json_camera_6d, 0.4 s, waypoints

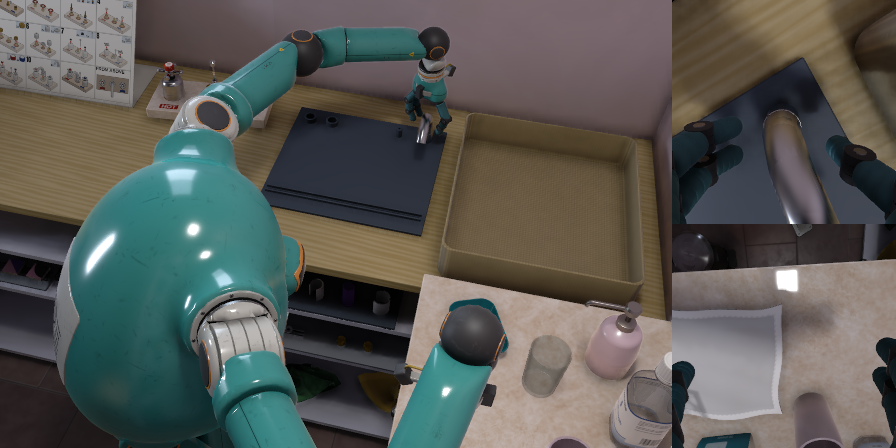R 154 289 1012, -2 68 73, 24 -71 66, 126, tips 0 -75 146, 12 74 147, -12 74 147. L 224 -250 1773, 5 62 79, 66 57 -49, 60, tips 0 39 145, 12 -38 146, -12 -38 147. Base. Camera 1187, 1 -68 -73
{"right": {"position": [0.154, 0.289, 1.012], "rotation": [-0.970, -0.189, 0.155, 0.244, -0.708, 0.663], "gripper": 0.126, "thumb": [0.000, -0.075, 0.146], "index": [0.012, 0.074, 0.147], "middle": [-0.012, 0.074, 0.147]}, "left": {"position": [0.224, -0.250, 1.773], "rotation": [0.750, -0.542, 0.380, 0.660, 0.572, -0.487], "gripper": 0.060, "thumb": [0.000, 0.039, 0.145], "index": [0.012, -0.038, 0.146], "middle": [-0.012, -0.038, 0.147]}, "base": [0.000, 0.000, 0.000]}

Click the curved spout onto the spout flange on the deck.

{"right": {"position": [0.154, 0.289, 1.012], "rotation": [-0.970, -0.189, 0.155, 0.244, -0.708, 0.663], "gripper": 0.126, "thumb": [0.000, -0.075, 0.146], "index": [0.012, 0.074, 0.147], "middle": [-0.012, 0.074, 0.147]}, "left": {"position": [0.223, -0.235, 1.789], "rotation": [0.750, -0.542, 0.379, 0.660, 0.573, -0.486], "gripper": 0.060, "thumb": [0.000, 0.040, 0.145], "index": [0.012, -0.038, 0.146], "middle": [-0.012, -0.038, 0.146]}, "base": [0.000, 0.000, 0.000]}
